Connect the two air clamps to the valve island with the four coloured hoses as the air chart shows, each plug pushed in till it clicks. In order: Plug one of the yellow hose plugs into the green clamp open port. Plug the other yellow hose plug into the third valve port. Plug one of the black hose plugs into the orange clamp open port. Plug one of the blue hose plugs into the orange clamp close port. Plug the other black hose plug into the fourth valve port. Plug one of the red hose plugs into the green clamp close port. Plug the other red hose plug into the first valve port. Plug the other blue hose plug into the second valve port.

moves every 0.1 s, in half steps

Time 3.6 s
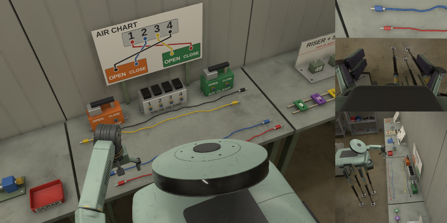C548 R438750402500600500594500533120e432709314

hold
B502498500
B506491500
B511482501
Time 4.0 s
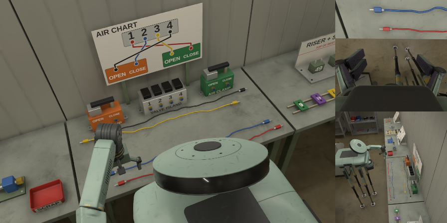C548 R439750404500600501594500533120e433709315

B517474501
B521468501
B524463501
B525462502
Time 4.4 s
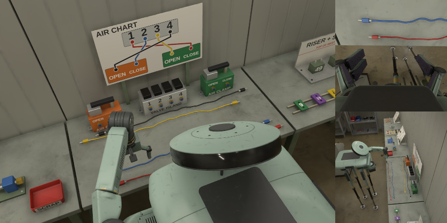C548 R449750417500600501594500534120e442709327

B524463502
B521468501
B518473501
B513481501
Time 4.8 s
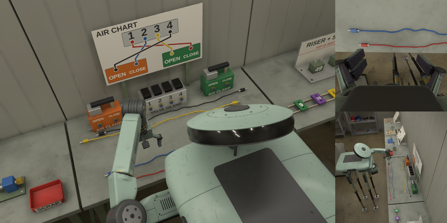C548 R458750429500600500594500534120e453709340

B507489501
hold
hold
hold
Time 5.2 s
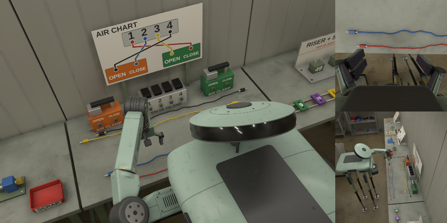C548 R459749430500600500594500534120e455709343

hold
hold
hold
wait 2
R504500505501500498500
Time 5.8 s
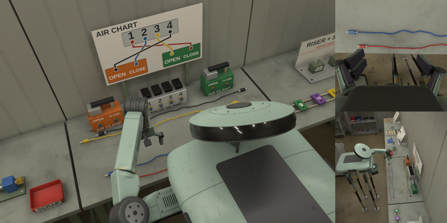C548 R459750431500600500594500534120e455709343

R512502514504500495500
R520504523505500494500e493500510
R530504533509500492500e492498514
R543502543512502487500e490498520
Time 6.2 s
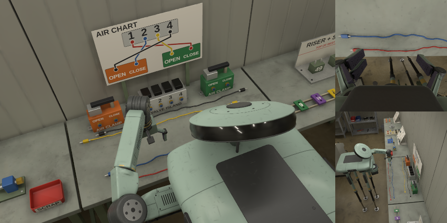C548 R464750436505600505594493534120e453709345

R554502551513502482500e486502525
R564502558514500478500e484502531
R574498564515498474500e482502534
R589494568516498469500e480502540
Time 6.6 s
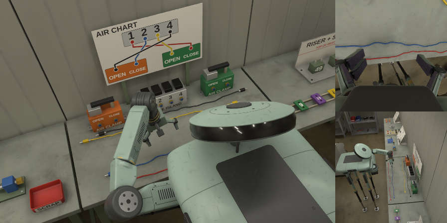C548 R479750449522596515591475532120e450709352

R601488569517498465500e480504543
R611482572516496459500e479506547
R618474570514492455500e480506550
R630464566510490450500e478508559
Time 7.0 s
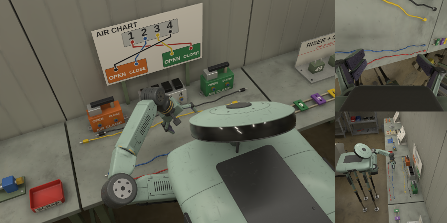C548 R503746464547584526578446532120e446709362

R634456562506490446500e480508563
R638446560501488443500e482506567
R640436556496484439500e486506572
R634432549490482437500e489510574
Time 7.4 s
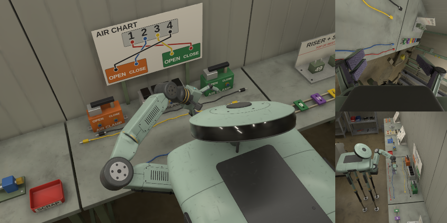C548 R532734477574560531547421539120e443708377

R633426546484482432500e491512581
R626424546475480431500e496510585
R615426544468478433500e500510586
R609428545461476433500e505512592
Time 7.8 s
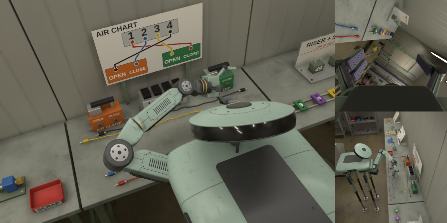C548 R558718486590526535500420560120e442709395

R599440548454474435500e511510594
R587456551446472439500e518508592
R578470552441472442500
R571490552437470447500
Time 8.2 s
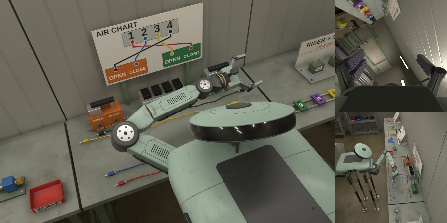C548 R576710497588503547458458581120e446710415

R564512548434468452500e534510591
R556534545431466458500
R544554548426462462500e545518589
R524566551426460469500e542528580
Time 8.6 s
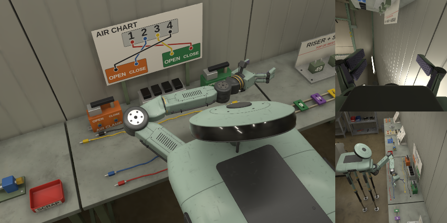C548 R587718508575507566434516573120e455712434

R503572545429462478500e532538564
R491576536431468485500e525540549
R490580520432476491500e520542540
R494584505431480495500e521542539
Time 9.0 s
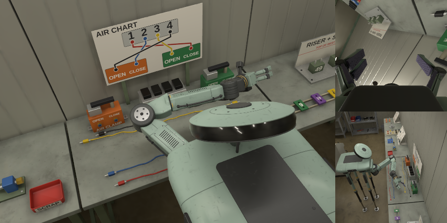C548 R585734514562536570425554539120e460721446

R495592494425478496500e525538539
R491594488416468494500e534518538
R484586491410452492500e541494536
R481570495413440492500e543478533
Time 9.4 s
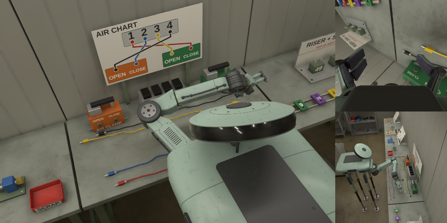C548 R583753512548570552427565480120e467726454

R478548499429436494500e541470526
R474536498440434497500e540466520
R474524495447436500500e535468517
R478516493456440502500e535468514
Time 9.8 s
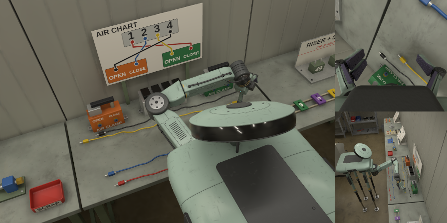C548 R578760512530589535453546425120e475720459

R481510488460442503500
R481506485464442505500
R484500485468446506500
R488498483472452507500
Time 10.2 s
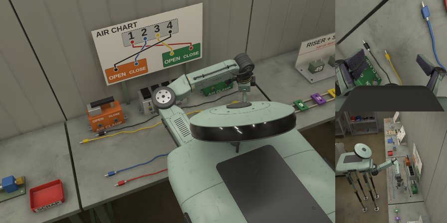C548 R574761508515597521488523403120e481714461

R488494483474454508500
R491492483478458509500
R491490486482464507500
R494490485485468506500
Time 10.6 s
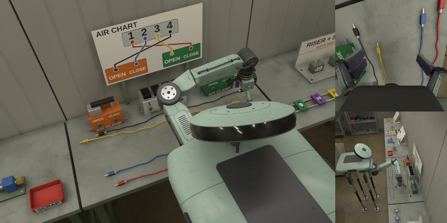C548 R572759505506599509517508402120e486711463

R494490488487470508500
R496492489488476506500
R497492490491482506500
R498494493494486505500
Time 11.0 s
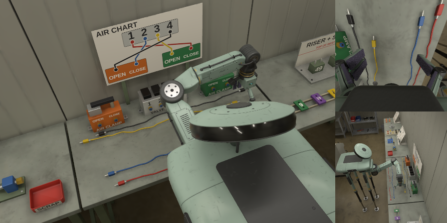C548 R571758503501600502533501406120e489709463

R499494494496490502500
R500496497497494500500
hold
R500500500
hold
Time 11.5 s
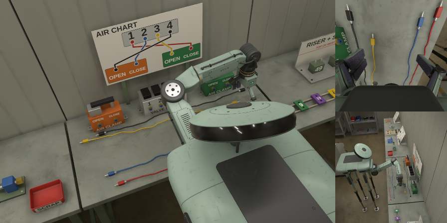C548 R571757502500600500537500407120e490708463

hold
R499502504500500500460
R497506508500502500460
R494510515500504500460
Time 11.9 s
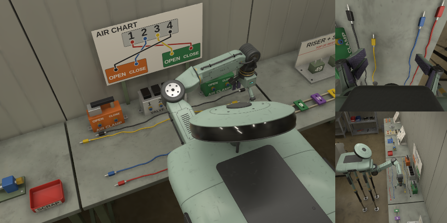C548 R570758503500600500536500407112e490708463

R491512521500504500460e500504503
R489516527500506500460e500506503
R487516530500506500460
R486518532500506500460
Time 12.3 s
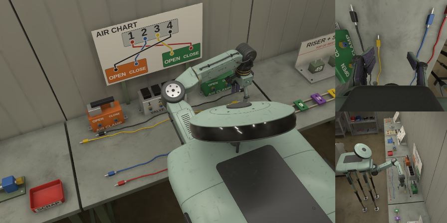C548 R568761509500600500532499405077e490710464

R485518534502508501460
R486520532502508501460
R486518532500506500467
R487516528500506500500
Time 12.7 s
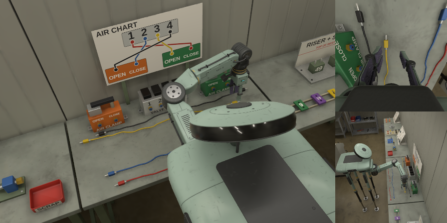C548 R565765516500600499527499404040e491714466

R489514524e502502501
R492510517502504501500e502500501
R496504512
R499502504501502498500
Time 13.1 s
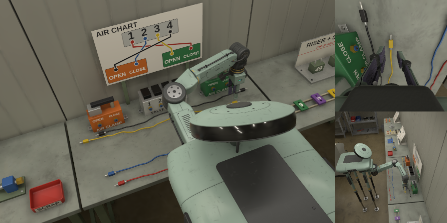C548 R563767519500600500525500403030e491715467

hold
R500500500500500500500
hold
hold
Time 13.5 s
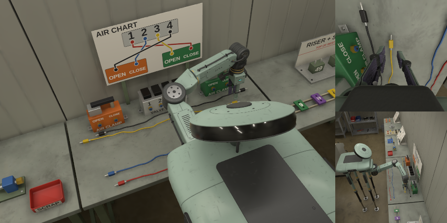C548 R563767519500600500524500403030e491715467

R500510500
R498522499
R498540499
R500550500500500500494
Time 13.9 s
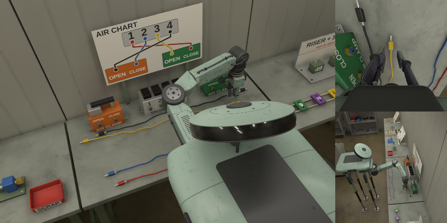C548 R563773519500600500524500403030e490718467

R500550500e493520502
R500542500e496514502
R500530500e497508500
R500520500500500500476e497508500
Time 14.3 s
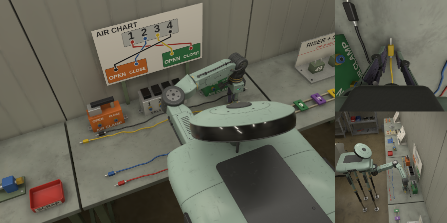C548 R563781519500600500524500403023e489721468

R500508500
hold
R500500500
hold
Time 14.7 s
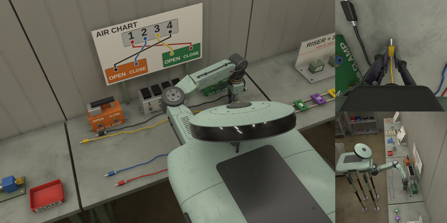C548 R563782519500600500524500403014e489722468

hold
hold
hold
R500488500500498500500
R500472500500494500500
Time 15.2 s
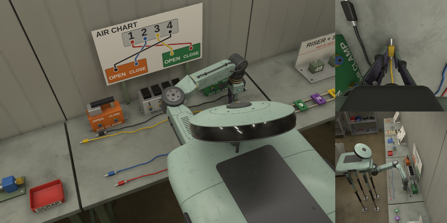C548 R563781519500600500525500403014e489722468

R500450500500490500500
R498436499500484500500
R495434496500472500500e502458487
R489442494500460500500
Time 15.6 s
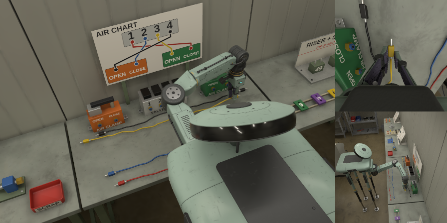C548 R563769519500600500537500407014e490715466

R483462492500444500500
R480482490500432500500
R478498489502428501500
R477502487502424501500e474502488
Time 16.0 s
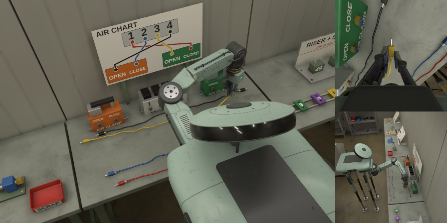C548 R559764517500600501575501434014e487711463

R477502487501422498500
R476502489501422498500
R475504486500422500500e475504486
R477504487500424500500e476510489
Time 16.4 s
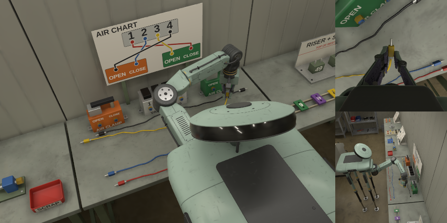C548 R554764514499600502599501485014e481711460

R475510496501430498500
R475516506501440498500
R477522520500456500500
R479526534500472500500
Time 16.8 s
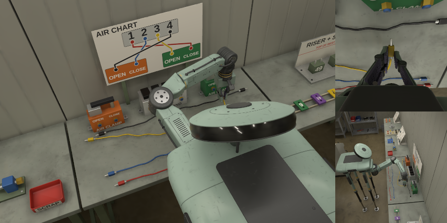C548 R549767515499600502596500529014e478712458

R483524539502486501500
R485518539e508504506
R489510527e506502505
R494502515
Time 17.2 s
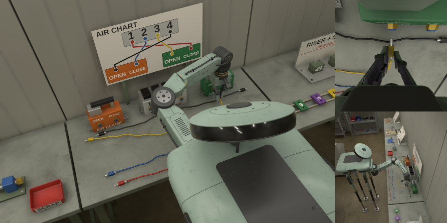C548 R545771523499600502594500535014e480714460

R498500506
R500500503
hold
hold
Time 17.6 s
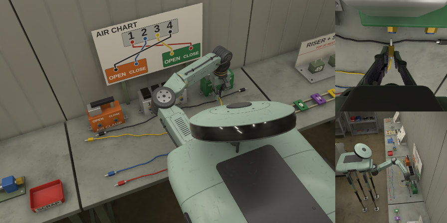C548 R545771524499600503594500534014e480715461

hold
R499500504501498498500
R500500507
R500500510498498499500
R499498512
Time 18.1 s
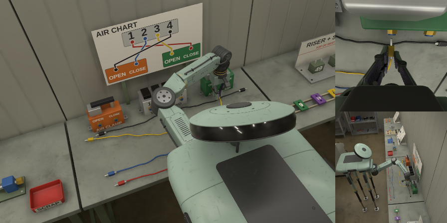C548 R545771525499600503594500535014e480715461

R498500513
R496500512
R496500512
R496500512
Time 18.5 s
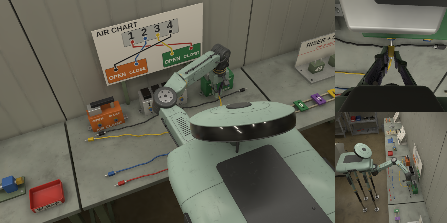C548 R544771527499600502593500536014e481716462

R496500512
R495500514
R495500516
R496500515
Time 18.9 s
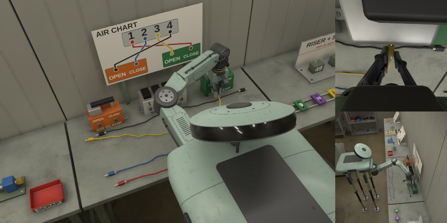C548 R544771529499600501594500535014e482716463

R494500518
R493502520504500501500
R491502521
hold
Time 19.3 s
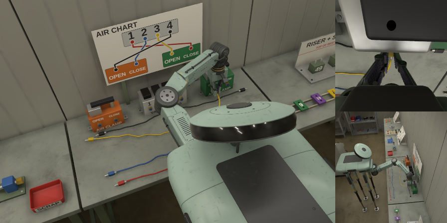C548 R543771530499600501594500535014e483717463

hold
R498502509
R499502504
R500502500e495490494
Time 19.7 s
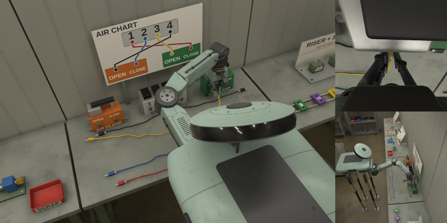C548 R543771530499600502594500535014e483717463

R501500498
R501500498
hold
hold
R501500498500500500516
